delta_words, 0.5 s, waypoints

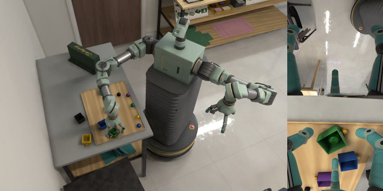R -181 1408 823, -4 100 -5, -99 -4 12, 94, tips 0 -56 147, 46 27 147, -47 27 147. L 432 1158 758, 0 100 0, -83 0 56, 142, tips 0 82 147, 71 -41 147, -71 -41 147. Base. Camera 1467, 1 79 62, 100 -1 0

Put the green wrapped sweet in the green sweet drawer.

R right 11 up 5 away 18 tipaway 4 tipright 3 open 13t500495500i506503500m495503500 L right 0
